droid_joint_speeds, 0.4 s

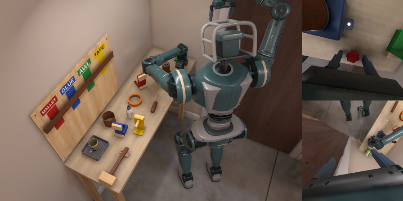R joints 153 24 -120 82 144 -102 47, 395 -133 504, 0 0 -100, 0 100 0, 110. L joints 71 20 -90 82 -106 81 114, 481 56 29, -1 -1 -100, 77 -64 0, 60. Torso joints 406. Base. Camera -795 513 1421, 60 -10 -79, -23 -97 -4

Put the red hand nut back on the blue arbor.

[0.00, 0.00, 0.00, 0.00, 0.00, 0.00, 0.00, 0.00, -0.02, -0.01, -0.01, -0.03, -0.02, -0.03, -0.01, 0.46, 0.000, 0.000, 0.000, 0.000]
